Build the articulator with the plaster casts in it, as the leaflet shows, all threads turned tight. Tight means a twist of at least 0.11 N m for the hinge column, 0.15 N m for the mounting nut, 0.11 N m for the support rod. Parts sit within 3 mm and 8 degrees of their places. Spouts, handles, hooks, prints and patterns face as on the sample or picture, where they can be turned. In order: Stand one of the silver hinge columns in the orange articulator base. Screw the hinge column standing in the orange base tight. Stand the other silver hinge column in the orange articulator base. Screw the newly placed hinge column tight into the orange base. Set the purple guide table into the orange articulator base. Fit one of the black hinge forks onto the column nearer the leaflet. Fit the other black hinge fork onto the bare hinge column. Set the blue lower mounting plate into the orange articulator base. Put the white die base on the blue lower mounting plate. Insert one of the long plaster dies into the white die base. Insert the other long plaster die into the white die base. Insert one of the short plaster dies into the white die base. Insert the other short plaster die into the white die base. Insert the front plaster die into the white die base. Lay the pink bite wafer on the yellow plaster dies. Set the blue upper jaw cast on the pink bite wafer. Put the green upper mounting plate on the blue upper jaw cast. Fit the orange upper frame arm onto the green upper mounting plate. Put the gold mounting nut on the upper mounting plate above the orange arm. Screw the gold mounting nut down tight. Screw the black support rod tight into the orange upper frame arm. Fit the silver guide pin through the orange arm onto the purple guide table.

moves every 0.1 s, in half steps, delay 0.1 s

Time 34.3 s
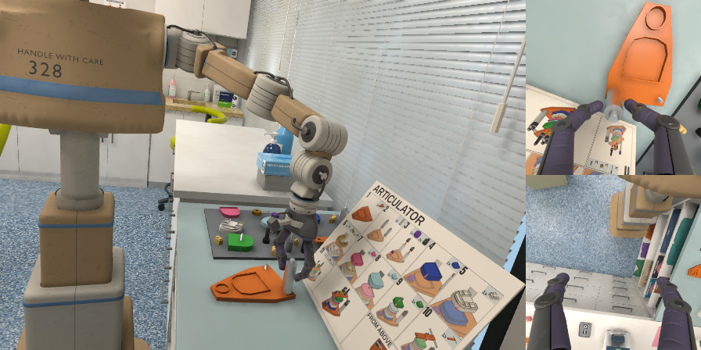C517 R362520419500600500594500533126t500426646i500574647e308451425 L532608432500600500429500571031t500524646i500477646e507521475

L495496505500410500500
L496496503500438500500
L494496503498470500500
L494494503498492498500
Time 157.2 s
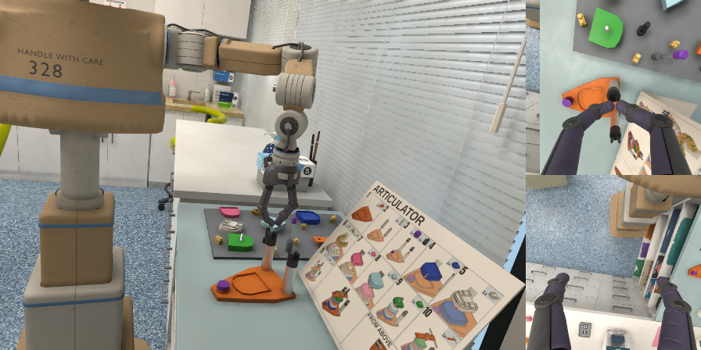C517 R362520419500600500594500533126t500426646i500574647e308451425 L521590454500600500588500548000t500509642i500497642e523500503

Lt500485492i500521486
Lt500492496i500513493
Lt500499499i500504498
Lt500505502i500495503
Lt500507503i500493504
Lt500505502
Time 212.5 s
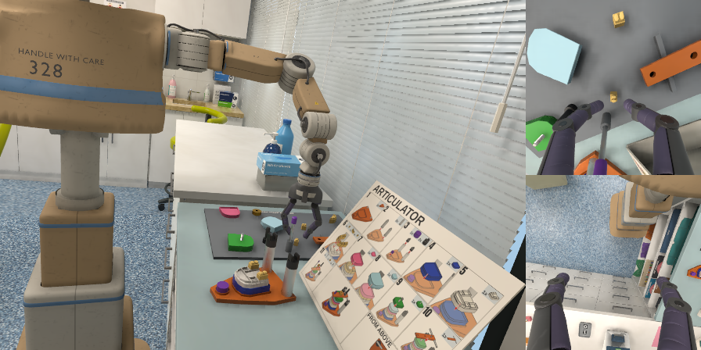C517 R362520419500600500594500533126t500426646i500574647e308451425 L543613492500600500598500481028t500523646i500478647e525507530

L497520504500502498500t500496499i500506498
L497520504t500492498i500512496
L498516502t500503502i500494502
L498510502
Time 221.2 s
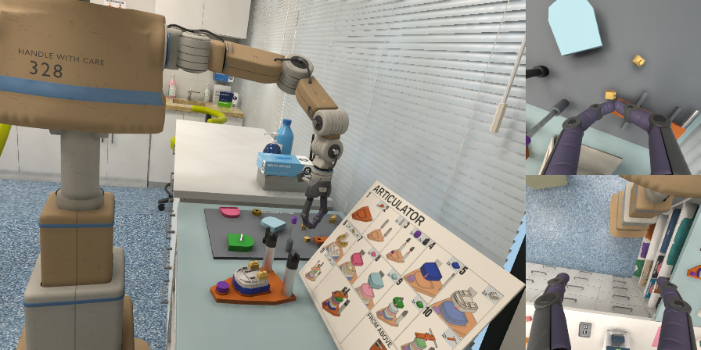C517 R362520419500600500594500533126t500426646i500574647e308451425 L553611502500600500575500566000t500509642i500496642e524508535

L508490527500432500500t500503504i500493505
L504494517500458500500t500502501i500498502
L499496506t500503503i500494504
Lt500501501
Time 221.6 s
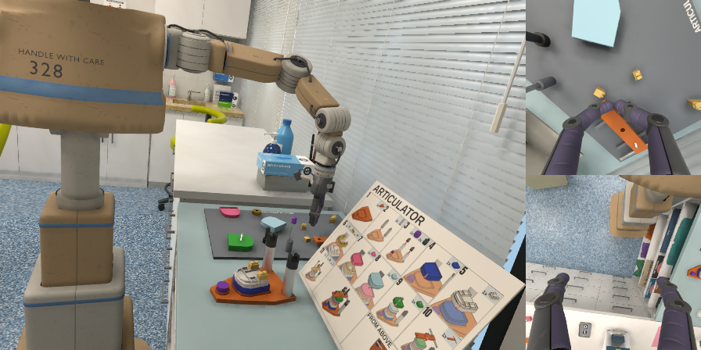C517 R362520419500600500594500533126t500426646i500574647e308451425 L555610507500600500539500592001t500510645i500493645e523508538

L498496500500498500500t500508501i500489502
L496496499500492500500t500509500i500489500
L494496497500484500500i500491500
L493498495500470500500
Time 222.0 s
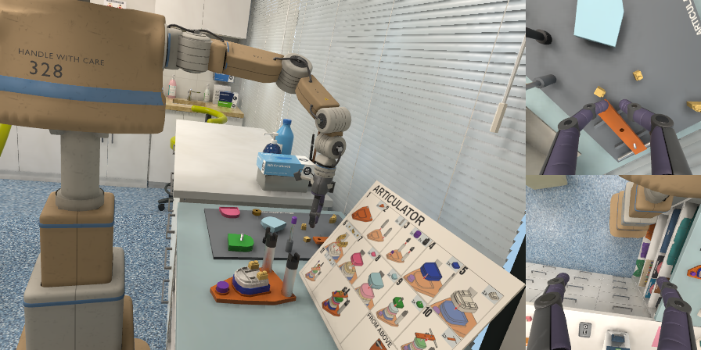C517 R362520419500600500594500533126t500426646i500574647e308451425 L555610506500600500535500594018t500518646i500483646e523508538

L491498493500456500500
L489498488500442500500
L490500487500436500500
L488502486500432500500
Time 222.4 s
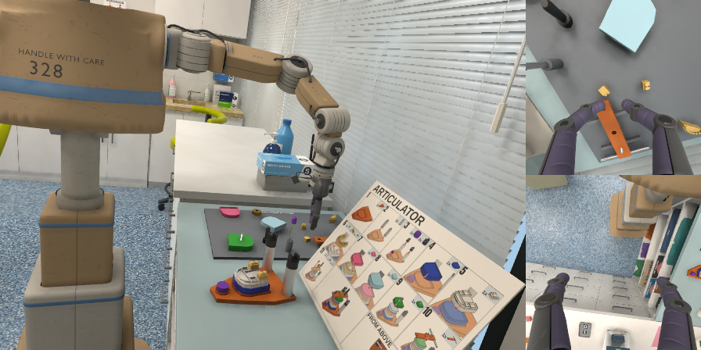C517 R362520419500600500594500533126t500426646i500574647e308451425 L554610505500600500508500600023t500520646i500480646e524508537

L488504486500432500500
L489504488498436500500
L491506489498446500500
L493510495500462500500
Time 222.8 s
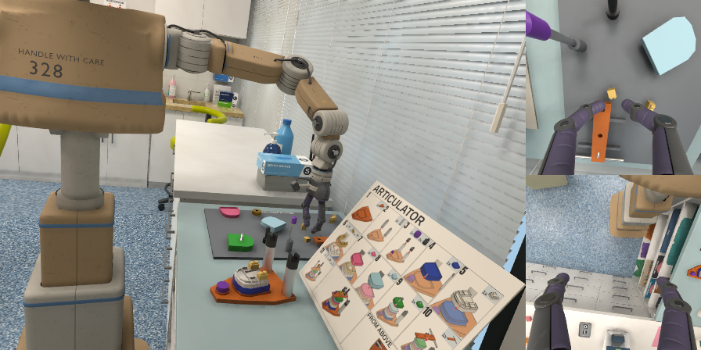C517 R362520419500600500594500533126t500426646i500574647e308451425 L552611502500600500462500593023t500520646i500480647e524509535

L495510495500476500500
L496504499
hold
hold
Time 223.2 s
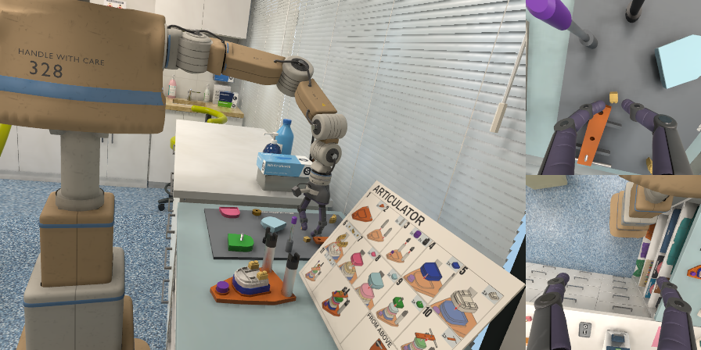C517 R362520419500600500594500533126t500426646i500574647e308451425 L552614501500600500445500584023t500520646i500480647e524509534

hold
L496506501
L496514503
L497522504500500498500
L497524504
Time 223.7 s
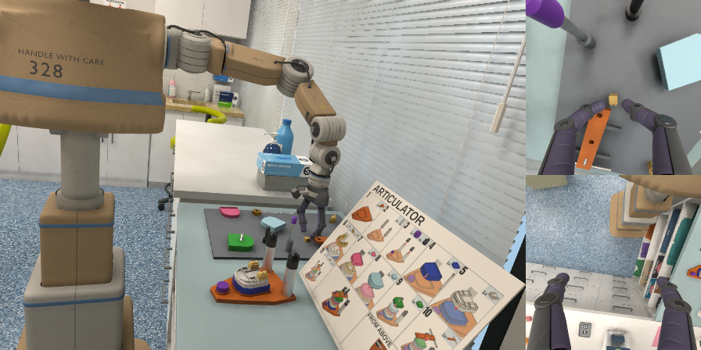C517 R362520419500600500594500533126t500426646i500574647e308451425 L551615501500600500445500584023t500520646i500480647e524510533

L498518502
L498510502
L498504502
hold
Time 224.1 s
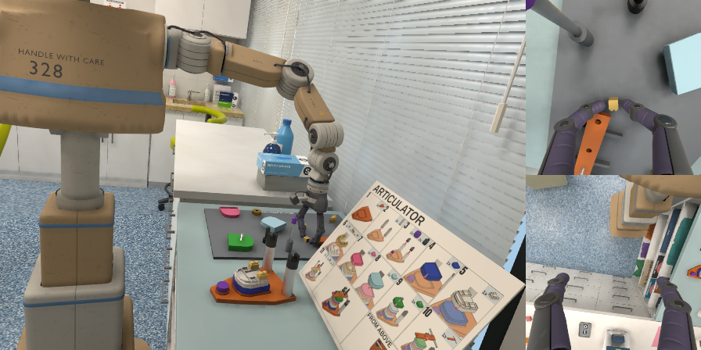C517 R362520419500600500594500533126t500426646i500574647e308451425 L552620501500600500445500584023t500520646i500480647e524512531

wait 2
Lt500496500i500505500
L496500501
Lt500496500
Lt500496500i500505500
L498500502t500496500i500504500
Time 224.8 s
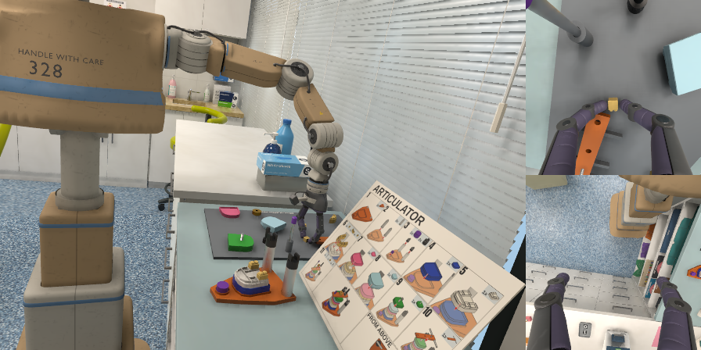C517 R362520419500600500594500533126t500426646i500574647e308451425 L551620501500600500445500584016t500517646i500484646e524512531

Lt500496500i500504500
Lt500501500i500501500
Lt500494498i500511496
Lt500487494i500521490
Lt500481491i500527486
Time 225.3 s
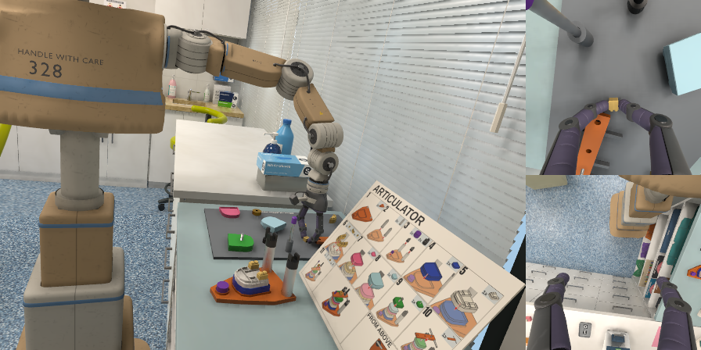C517 R362520419500600500594500533126t500426646i500574647e308451425 L552620501500600500445500584012t500515646i500486646e524512531

Li500524487
Li500525487
hold
hold
L498490502
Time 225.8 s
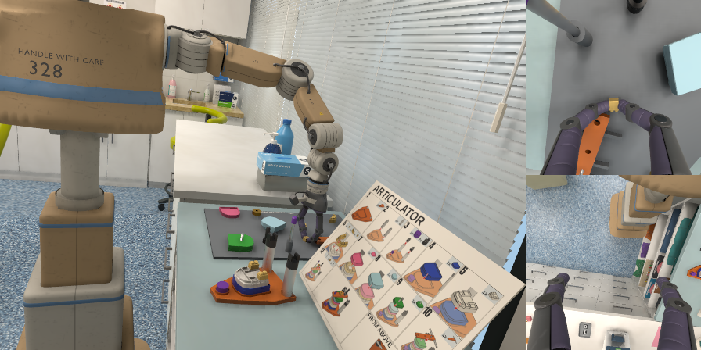C517 R362520419500600500594500533126t500426646i500574647e308451425 L551620501500600500445500584008t500513645i500489645e524512531

L498478502
L499462504498508500500
L499448504498520500500
L501448508500538500500
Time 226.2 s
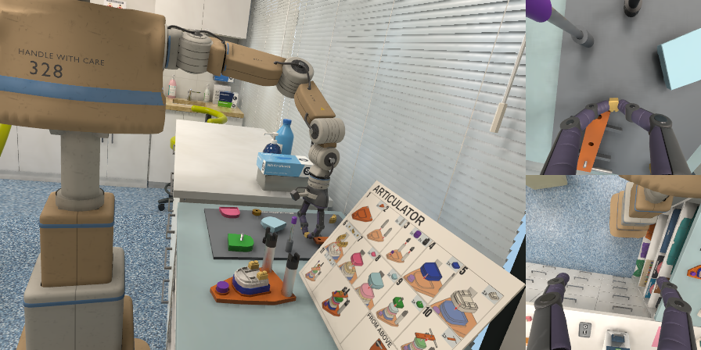C517 R363520419500600500594500533126t500426646i500574647e308451425 L552615501500600500449501586008t500513645i500489645e524510533

L506458513500556500500
L510470517500570500500
L509478519502578500500
L508482517502578498500
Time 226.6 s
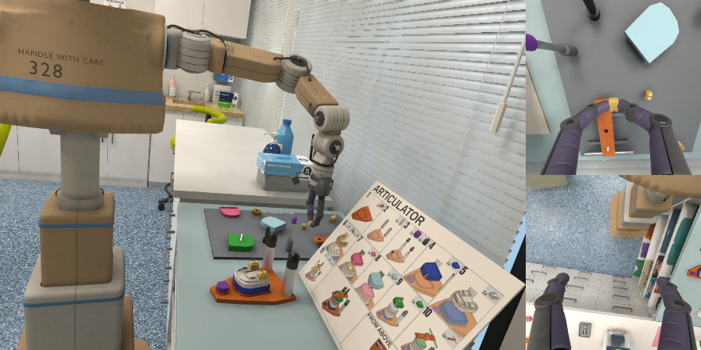C517 R362520419500600500594500533126t500426646i500574647e308451425 L554608504500600499487501599008t500513645i500489645e523508538

L508486517500580498500
L509488519500580500500
L509490519500580500500
L509492519500580500500
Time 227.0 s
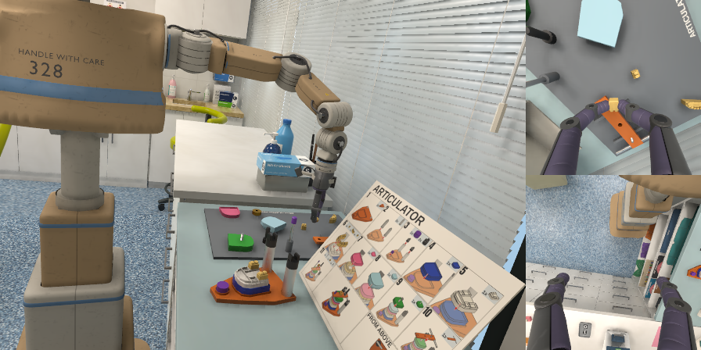C517 R362520419500600500594500533126t500426646i500574647e308451425 L556606507500600500542500591008t500513645i500489645e523507540

L509494519500578498500
L509496519500580498500
L508496519500580498500
L508498519502580500500
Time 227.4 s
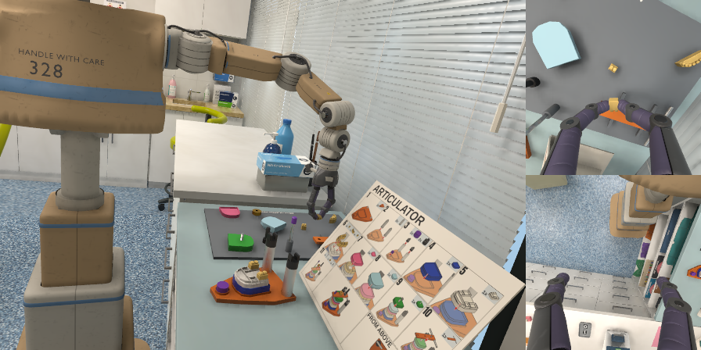C517 R362520419500600500594500533126t500426646i500574647e308451425 L558606511500600499584500555008t500513645i500489645e523507541

L510498517500578498500
L510500515500578498500
L508500519500580498500
L508500517500580500500
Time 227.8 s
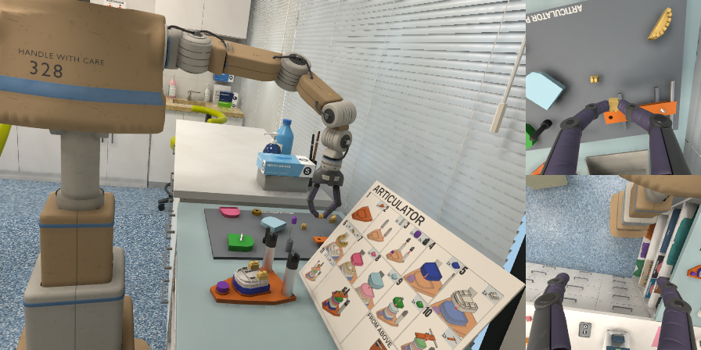C517 R362520419500600500594500533126t500426646i500574647e308451425 L561606514500600500600500510008t500513645i500489645e523507541

L509502519500580500500
L510504517500580500500
L509506519500580498500
L508506517500578498500
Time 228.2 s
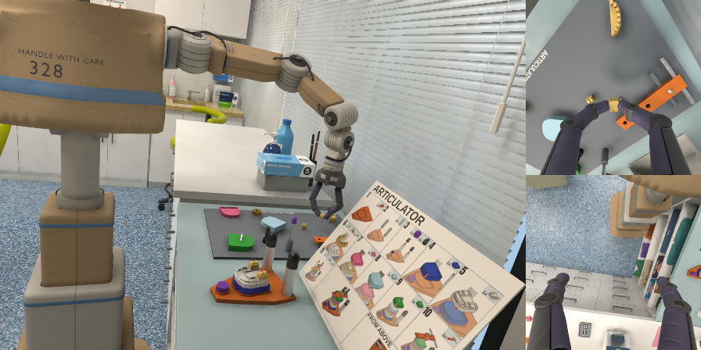C517 R362520419500600500594500533126t500426646i500574647e308451425 L563607518499600499586500448008t500513645i500489645e523507541

L508508519500578498500
L508512517500578500500
L508516519500576500500
L508518517500572500500
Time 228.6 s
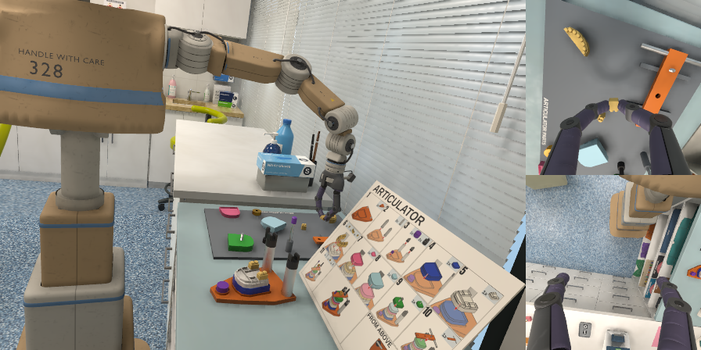C517 R362520419500600500594500533126t500426646i500574647e308451425 L566610521499600500546500411008t500513645i500489645e523508539

L506520515500562498500
L505522511500548498500e505510480
L501522506498528498500e505508480
L500514502498514500500e504508484
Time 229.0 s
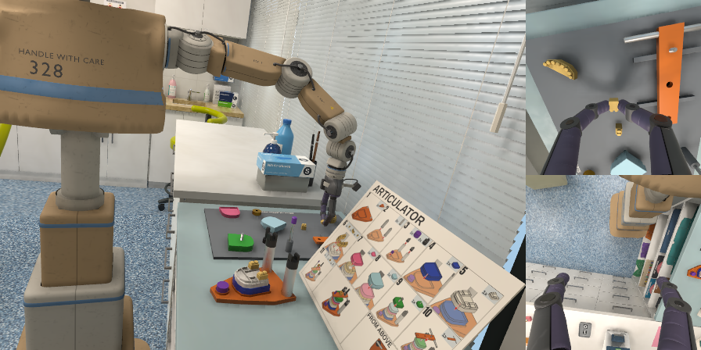C517 R362520419500600500594500533126t500426646i500574647e308451425 L567615524499600500508500400008t500513645i500489645e524511536

hold
L498498502
hold
hold
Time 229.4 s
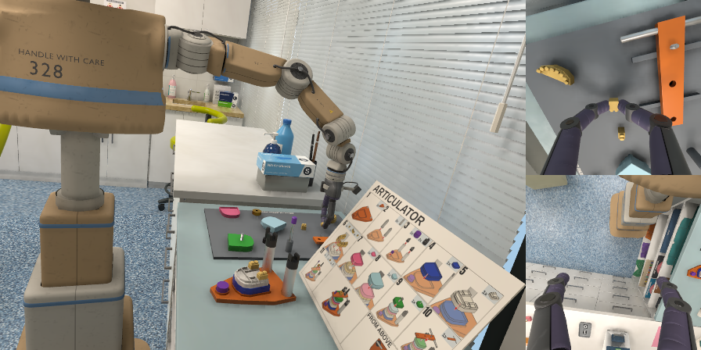C517 R362520419500600500594500533126t500426646i500574647e308451425 L568617524499600499504499400008t500513645i500489645e524512535

hold
L496502499
L496508501
L498510502
L498510502
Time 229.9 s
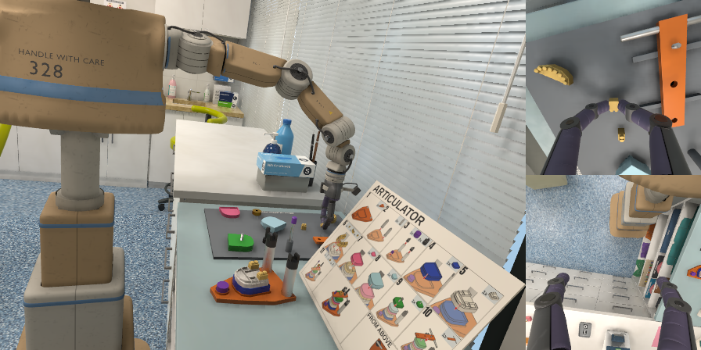C517 R362520419500600500594500533126t500426646i500574647e308451425 L567618524499600499505499400008t500513645i500489645e524512534

L498506502
L496504501
hold
hold
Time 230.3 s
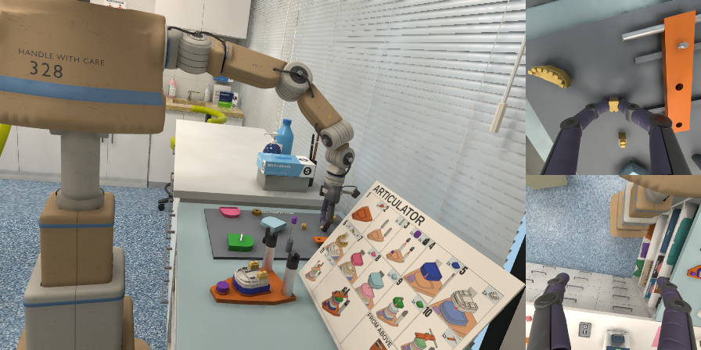C517 R362520419500600500594500533126t500426646i500574647e308451425 L568620524499600499505499400008t500513645i500489645e524513533

hold
Lt500486494i500519491
L496496501t500495498i500507497
Lt500501500i500499500
L496496501500500498500t500503500i500497500
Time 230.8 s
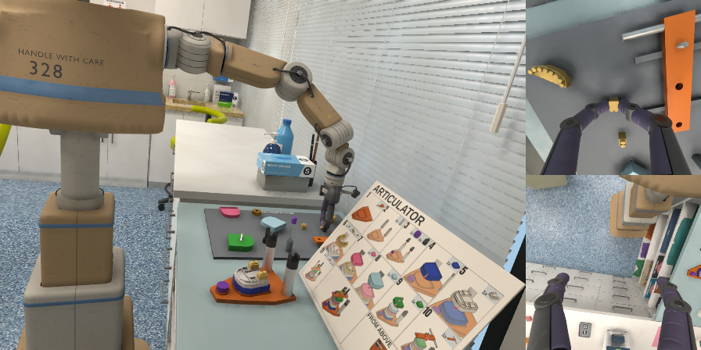C517 R362520419500600500594500533126t500426646i500574647e308451425 L567620524499600499505499400009t500514645i500488646e524513533

L494496501501500490500t500504500i500496500
L492496501503500478500
L490496501503500462500
L490496501503500448500t500502500
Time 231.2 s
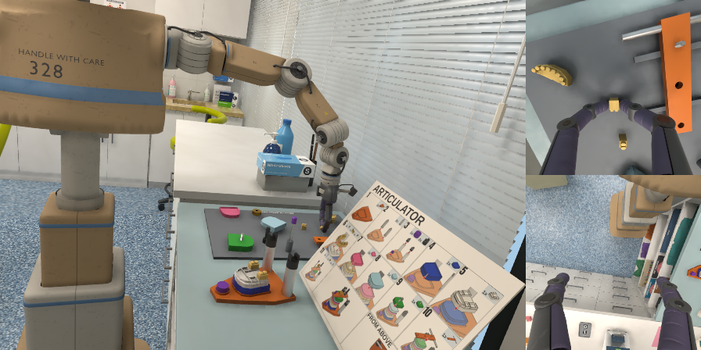C517 R362520419500600500594500533126t500426646i500574647e308451425 L567620524510600501504501400016t500517645i500485645e523511538

L490498499502500438500
L490500499503500436500
L490502499500500437500i500498501
L490502501501500446500t500500501
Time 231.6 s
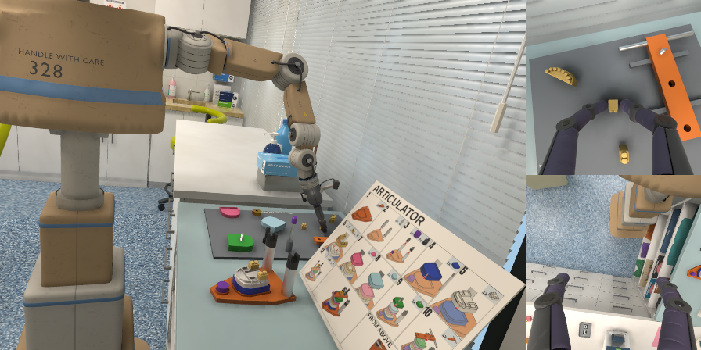C517 R362520419500600500594500533126t500426646i500574647e308451425 L567620524550587503504500400018t500518645i500484646e521508546

L492502503501500460500i500497501
L494502503501500474500
L497500504
Li500498500
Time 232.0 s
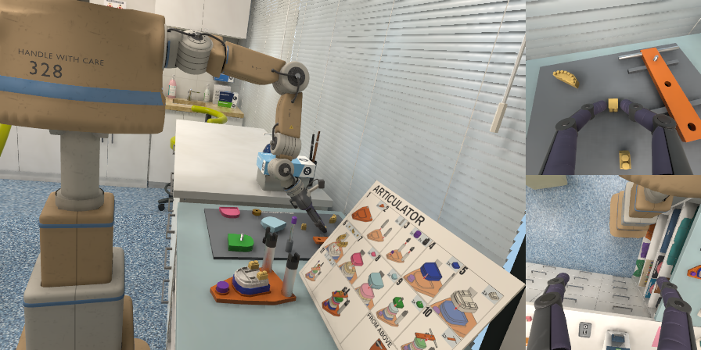C517 R362520419500600500594500533126t500426646i500574647e308451425 L566620524570571503505500400019t500518646i500482646e522512541

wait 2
L500500502t500496500i500503500
hold
L500500502
Lt500496500i500504500
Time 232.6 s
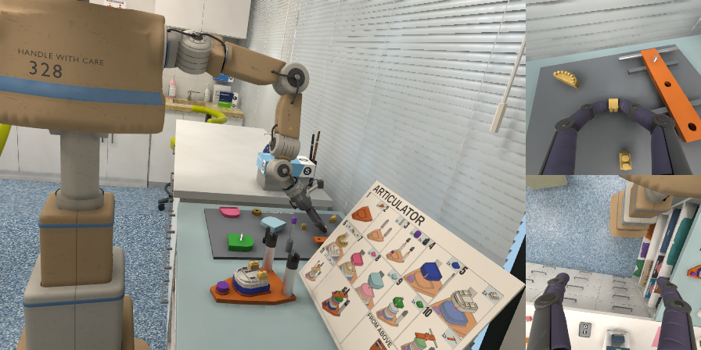C517 R362520419500600500594500533126t500426646i500574647e308451425 L566620524570571503505500400017t500517646i500483646e522513540

Lt500496500i500504500
L499498504t500496500
L499486504t500499500i500499500
L500472500500498500500t500492497i500511496
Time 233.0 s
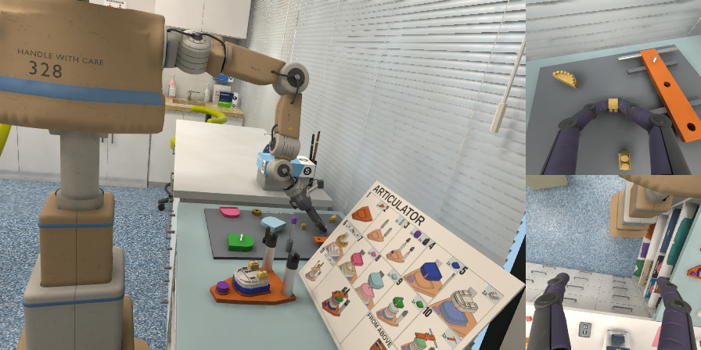C517 R362520419500600500594500533126t500426646i500574647e308451425 L566620524570571503505500400012t500514646i500486647e522513540

L501456492499488506500t500486493i500522489
L500446482498474512500t500489495i500519492
L504450472495458522500t500491496i500515494
L505462464494444527500t500488495i500518492
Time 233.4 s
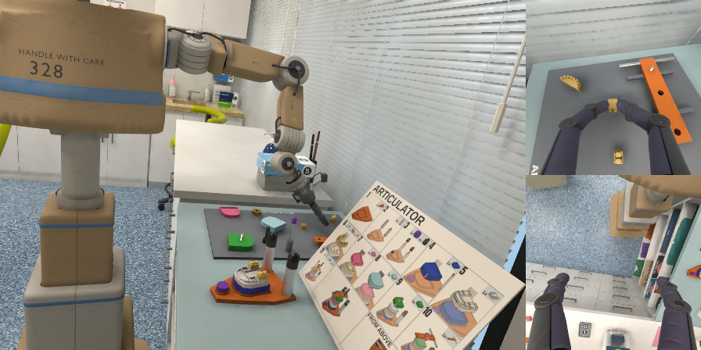C517 R362520419500600500594500533126t500426646i500574647e308451425 L566613522567574508513499401009t500512645i500487646e521508545

L507470465490432531500t500486493i500522489
L503474464486426532500t500484492i500525487
L498480467482424532500t500482491i500527486
L494484469478424529500t500481490i500528484
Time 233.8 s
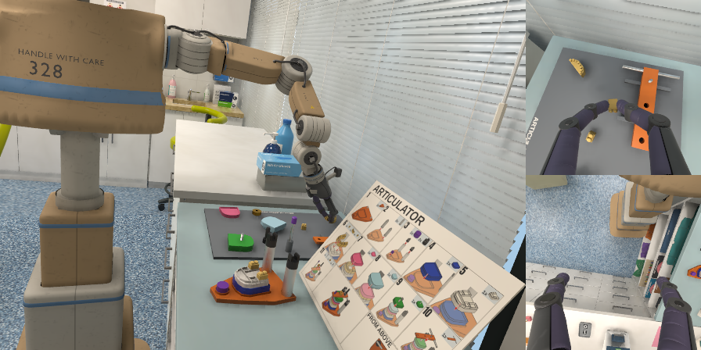C517 R362520418500600500594500533126t500426646i500574647e308451425 L567608516547585524547499412008t500512645i500487646e524509535

L494488473472426525500t500483492i500526487
L491488475469424522500t500490495i500517492
L491492479468426516500t500492496i500514494
L486494482464426511500t500493497i500512495
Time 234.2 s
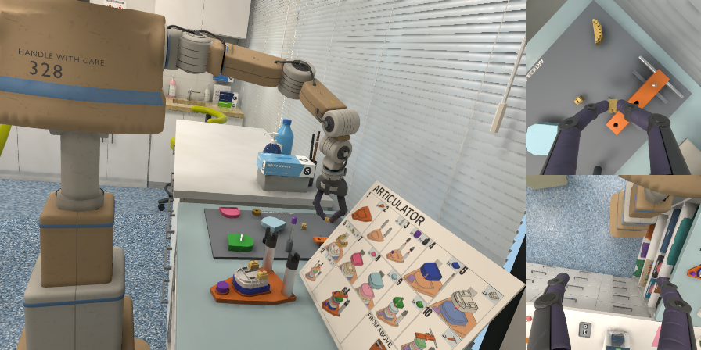C517 R362520419500600500594500533126t500426646i500574647e308451425 L566606509512597523589500454008t500512645i500487646e525511526

L484496486463426507500
L481496489461428503500t500491496i500514494
L481498493462428497500t500488495i500517493
L476498495463426491500t500486494i500520491
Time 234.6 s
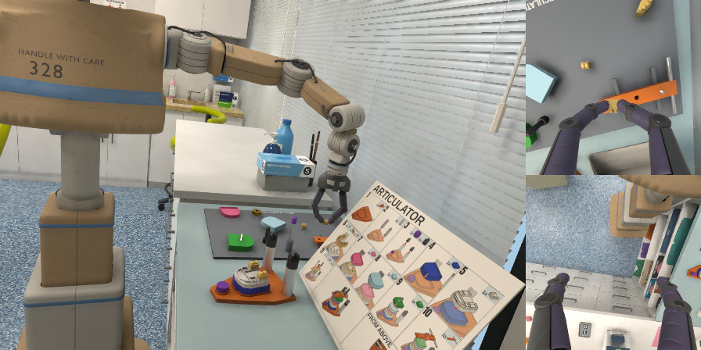C517 R362520419500600500594500533126t500426646i500574647e308451425 L563606505500600500600500504009t500513645i500487646e524509533

L470502496463426487500t500484493i500522489
L466502497464428483500t500483492i500525487
L464504501466428479500t500481490i500528484
L462506501471428476500i500528485
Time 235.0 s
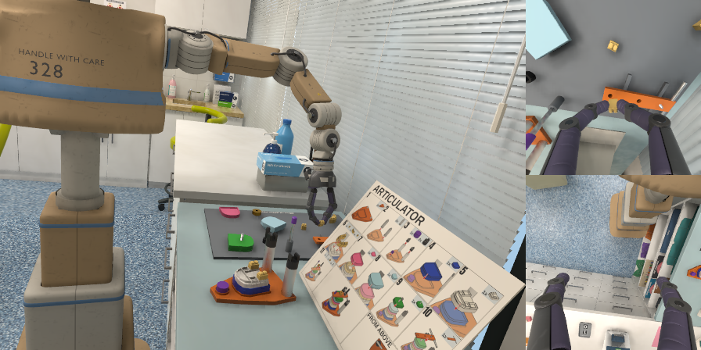C517 R362520419500600500594500533126t500426646i500574647e308451425 L559607504515597479584499554008t500512645i500488646e520503550

L459510503473428472500
L457514504476426469500t500486494i500521490
L459516507482430469500t500486493i500523489
L458518509488434468500t500491496i500516493
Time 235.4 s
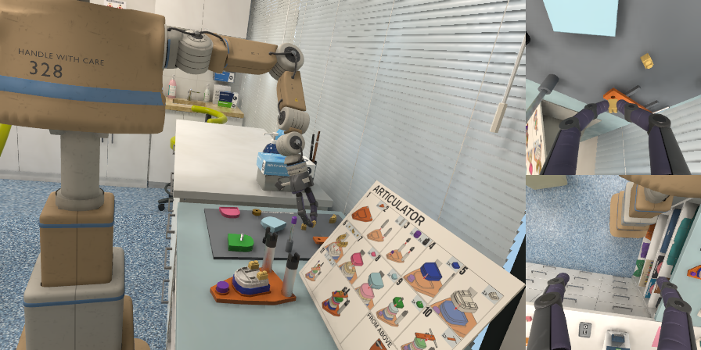C517 R362520419500600500594500533126t500426646i500574647e308451425 L553609504541588476552500585008t500512645i500488645e518502554

L464518509494444473500t500492496i500514494
L473518508497458479500t500489496i500517493
L479518507498468482500t500486494i500519491
L487518504500476486500t500484493i500522489
